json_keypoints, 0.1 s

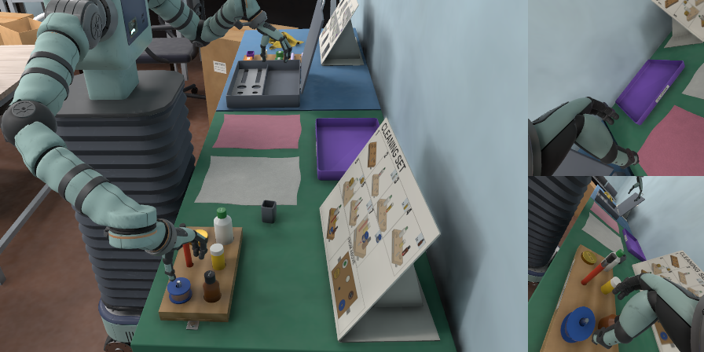R 288 -584 107, 2 2 -100, 54 84 3, 62, tips 13 2 104, 20 76 105, 5 76 105. L 428 213 250, -1 0 -100, -99 13 1, 57, tips 13 -6 105, 18 -75 105, 4 -76 105. Base. Camera 521 -1268 763, -8 84 -54, 100 7 -4
{"right": {"points": [284.9, -586.2, 226.4, 265.8, -617.9, 105.2, 309.8, -549.3, 107.8], "thumb": [12.7, 2.1, 104.2], "index": [20.1, 76.3, 105.1], "middle": [5.3, 76.3, 105.0]}, "left": {"points": [429.3, 212.8, 370.1, 390.2, 218.0, 250.3, 466.7, 207.7, 249.8], "thumb": [12.9, -5.7, 105.2], "index": [17.7, -75.1, 105.3], "middle": [3.5, -75.7, 105.3]}, "base": [0.0, 0.0, 0.000]}

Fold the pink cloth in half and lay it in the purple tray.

{"right": {"points": [327.0, -561.7, 237.4, 305.2, -591.7, 116.1, 353.3, -524.8, 118.9], "thumb": [12.7, 1.9, 104.2], "index": [19.8, 76.7, 105.1], "middle": [5.2, 75.9, 104.9]}, "left": {"points": [427.6, 216.2, 361.8, 385.4, 221.7, 242.2, 467.9, 210.6, 241.5], "thumb": [13.0, -1.2, 104.9], "index": [17.7, -77.3, 104.8], "middle": [3.5, -76.5, 105.3]}}
